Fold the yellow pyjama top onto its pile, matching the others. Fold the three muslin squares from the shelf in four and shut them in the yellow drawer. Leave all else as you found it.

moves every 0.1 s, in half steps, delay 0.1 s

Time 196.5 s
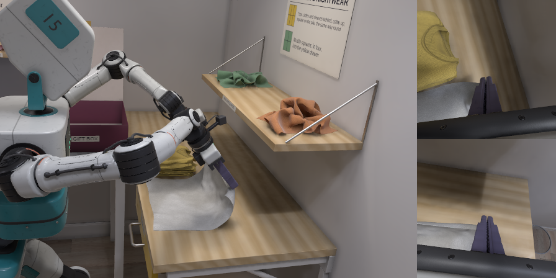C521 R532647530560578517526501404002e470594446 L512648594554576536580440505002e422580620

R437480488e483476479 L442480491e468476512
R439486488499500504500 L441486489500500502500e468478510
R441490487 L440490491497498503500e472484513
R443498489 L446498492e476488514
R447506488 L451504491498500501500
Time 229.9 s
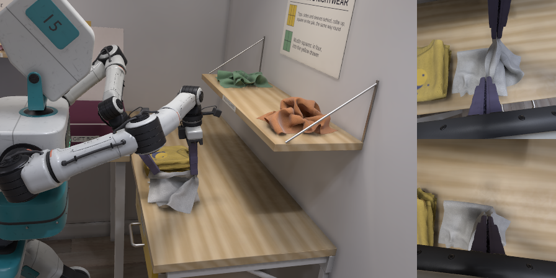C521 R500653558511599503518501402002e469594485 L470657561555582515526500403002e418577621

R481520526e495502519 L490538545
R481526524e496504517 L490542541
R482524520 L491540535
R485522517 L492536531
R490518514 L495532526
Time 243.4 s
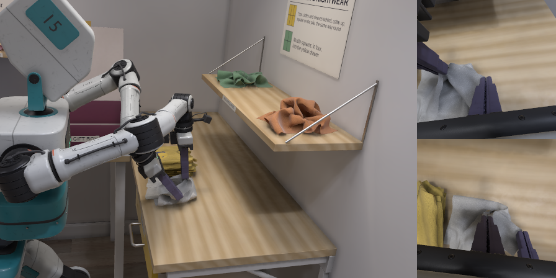C521 R494662568510599503518501402002e467597493 L490666542559579515526500403002e433582599

R510492501501498496500 L470464503
R512492503501496496500 L471468507500498506500
R512494503 L471470507499498506500
R509494506499496496500 L470474513499500504500
R508494508499496496500 L468476519
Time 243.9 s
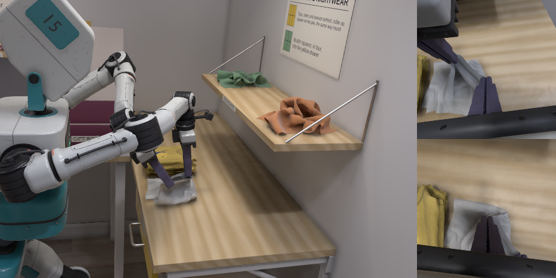C521 R497660568513599504521501402002e467596494 L482657544555582515526500403002e428577604

R507494512501496496500 L467478525
R509494515501496494500 L467480531
R508496518501496494500 L468486535
R507498520501496494500 L471492540
R507504522501496494500 L474502543e471496540
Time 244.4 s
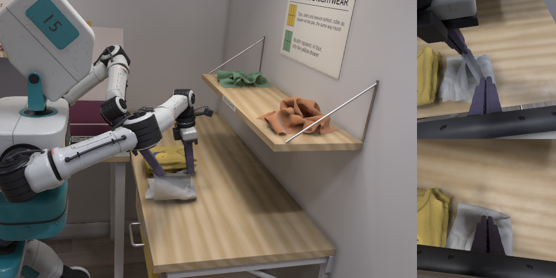C521 R499659572517598505525500403002e465596498 L473652552555582514526500403002e421574614

R506512524501498494500 L475510547
R505520528501500494500 L476518552
R504524532 L478524552
R505526530501500494500 L477530550
R504526524502500492500 L478530544
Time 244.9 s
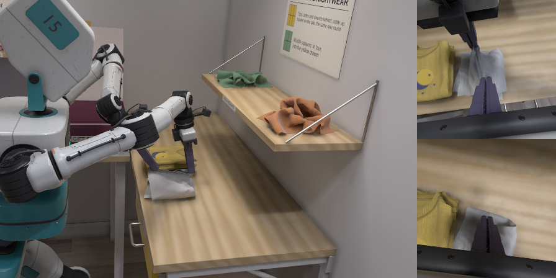C521 R499663580520598505526500403002e462600505 L468656565556582514526500403002e414578627

R506524518 L482530537
R507520514 L486530531
R507518512 L488530530
R508518510 L489530528e488512522
R508518508 L491530527
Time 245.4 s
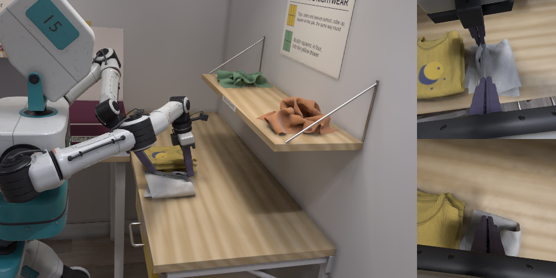C521 R498669584522597506526500403002e460603509 L465663575556582514526500403002e410583635

R509516506 L494532523
R507516504 L495534519
R506514501 L496532515
R506508500 L498520508
hold
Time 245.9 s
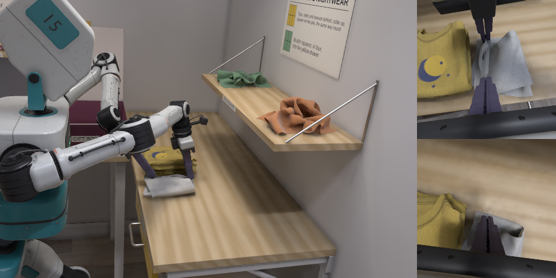C521 R498672586522597506526500403002e460605510 L464670580556582514526500403002e409587638

hold
hold
hold
R502504499504502499500 L498508501
R502508499510502501500 L499512504
R502508499512500503500 L501512504
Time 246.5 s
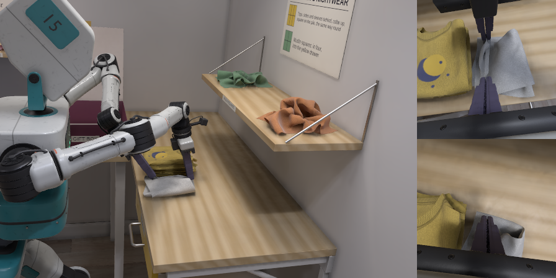C521 R498673586522597508526502403002e462605507 L465672581556582514526500403002e409588638

R502506500510500502510 L499510504500500502510
R501504504 L499508506500500500508
R500504508504500501520 L499506506502500500515
R495502511502500500500 L498502508
R496500509 L499500506
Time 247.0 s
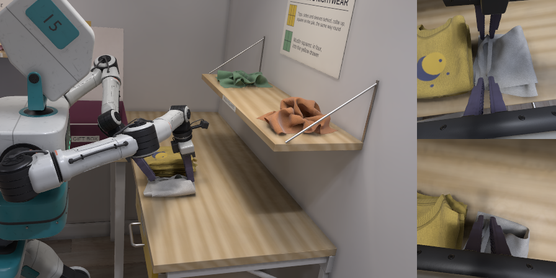C521 R498675587520597515526509404022e463606505 L464674582555582515525500403012e409589639

R499500506 L499500504
R500500502 L500500502
R499494504 L500494502
R498488508 L499488504
R498482510 L499480506
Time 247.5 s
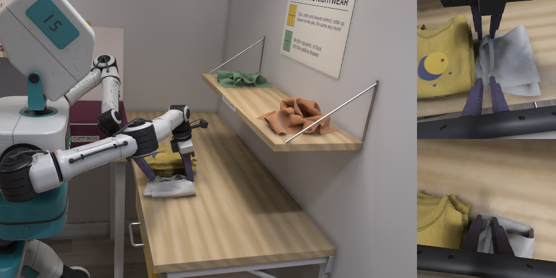C521 R498674589521597514526509404022e462606507 L464673583555582515526500403017e407589640

R498476508 L497476505
R500472502 L496472501
R499470498 L497470497
R498466493 L495470495
R497464487 L496468493e487478495
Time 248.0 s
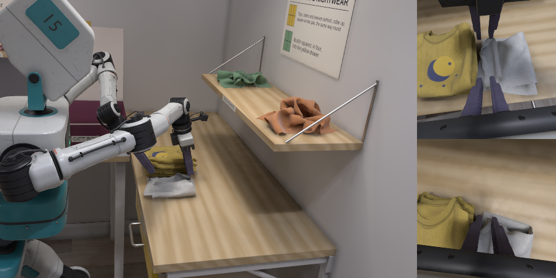C521 R497666590521597515526509404022e461602508 L463665584555582515525500403017e403586641

R499466479496500499500 L494470490
R501466471494500499500 L493470486500500500503
R498468458492500498500 L492470483
R501468447492500498500 L492470482
R502468435492500500500 L493470480
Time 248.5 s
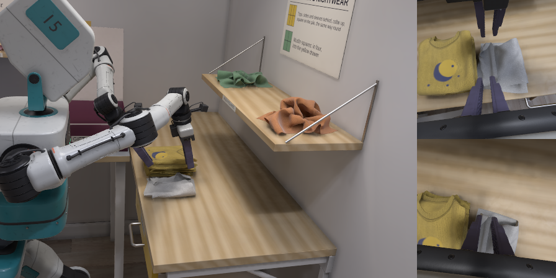C521 R497657581523597510526504403022e463595501 L461657580555582515525500403020e401580638

R501470432492500500500 L493472478
R499482456 L496482484
R500494485
hold
hold
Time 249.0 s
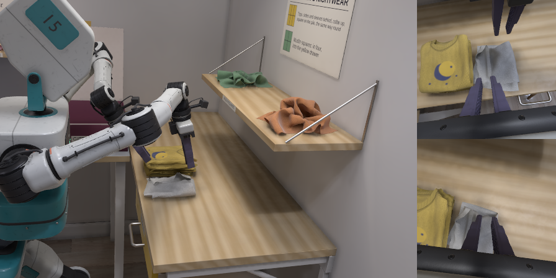C521 R498652570523597507526500403022e465592493 L460652576555582515526500403020e402577636

R500496467498492500500
R500492434496484501503
R499490423496482501500
R496492429496482501500e510484430
R490494433494482500500
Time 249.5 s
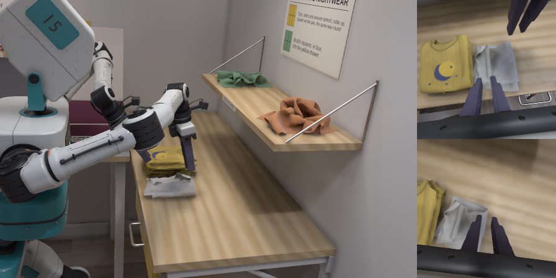C521 R498651559523597506535498406022e468590481 L460652576555582515526500403020e402577636

R487496437493482502505
R481498444493480502500
R480500449493480502500
R476500459494480500500
R470500465494478500500
